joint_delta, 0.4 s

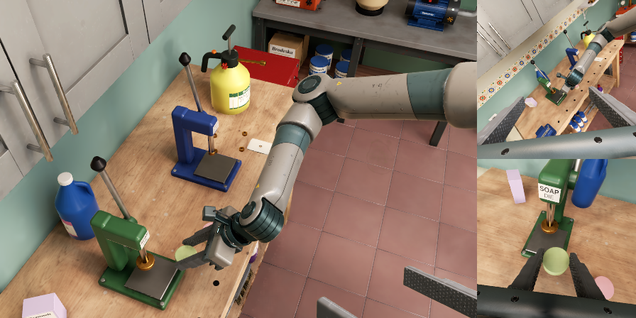R joints 46 50 -70 108 16 -79 -91, 667 -374 117, 60 -31 -74, -46 -89 0, 51. L joints 64 26 -28 138 -101 88 6, 478 2 557, 32 -80 -50, -94 -19 -29, 128. Torso joints 799. Camera 685 183 1031, -17 -66 -73, -97 26 0

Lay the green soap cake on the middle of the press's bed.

R501446492402486546490490 L500500500501500500501500
